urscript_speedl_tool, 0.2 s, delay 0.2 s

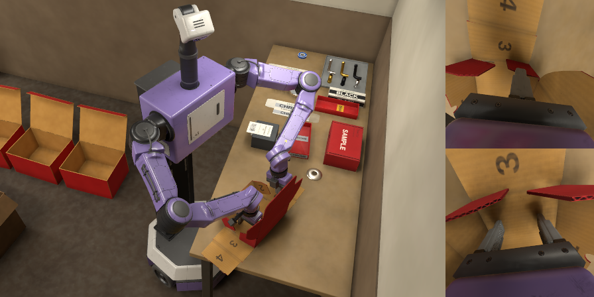R 136 1425 871, 4 100 4, -77 0 64, 70. L 266 1358 981, 15 98 -15, 75 -21 -63, 0. Base. Camera 1440, 2 74 67, 100 -2 0

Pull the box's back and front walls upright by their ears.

speedl(in_tool([0.034, 0.069, -0.233, 0.02, 0.17, 0.02]), a=5) # right
rq_move(65) # right
speedl(in_tool([0.000, 0.000, 0.000, 0.00, 0.00, 0.00]), a=5) # left
rq_move(255) # left
set_base([0.000, 0.000, 0.00])
